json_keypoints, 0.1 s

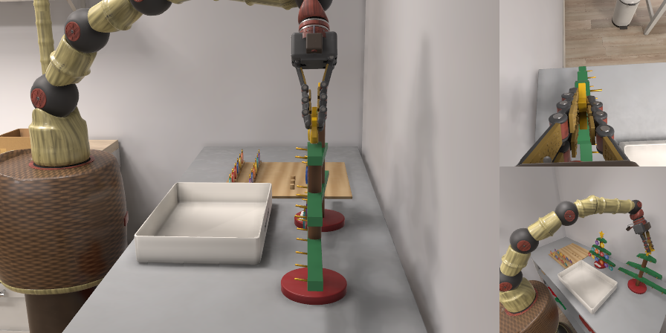R 673 -529 1207, -9 -51 -86, -98 18 -1, 9. Base. Camera 472 -1615 1410, 6 96 -26, 100 -7 -3
{"arm": {"points": [683.0, -468.2, 1309.7, 686.9, -531.4, 1206.7, 658.1, -526.1, 1206.6]}, "base": [0.0, 0.0, 0.000]}

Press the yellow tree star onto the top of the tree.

{"arm": {"points": [683.6, -467.4, 1312.4, 694.9, -531.8, 1209.4, 651.2, -523.8, 1209.2]}, "base": [0.2, 0.1, 0.000]}
